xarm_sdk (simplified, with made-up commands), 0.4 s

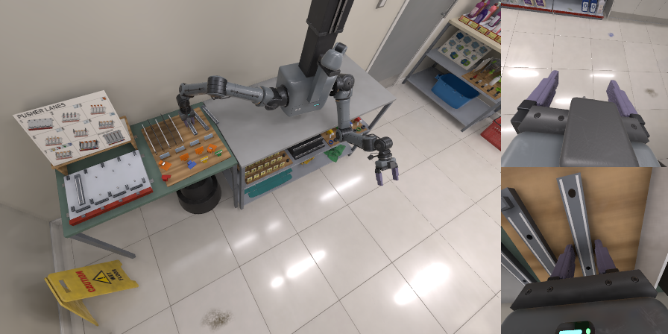R -170 -731 873, 0 0 -100, 20 -98 0, 39. L 674 219 998, 78 0 -62, 0 -100 0, 94. Base. Camera 921 -726 2075, -46 20 -87, 33 94 4
right.set_servo_cartesian([-169.9, -730.9, 873.4, -179.8, 0.1, 11.8])
right.set_gripper_position(352)
left.set_servo_cartesian([674.5, 219.0, 997.7, -180.0, -51.5, -0.1])
left.set_gripper_position(850)
base.move(0.0, 0.0, 0.0)

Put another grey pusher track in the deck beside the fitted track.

right.set_servo_cartesian([-169.9, -731.0, 873.5, -179.9, 0.1, 11.8])
right.set_gripper_position(0)
left.set_servo_cartesian([674.4, 219.0, 997.7, -180.0, -51.5, -0.1])
base.move(0.0, -0.2, 0.0)
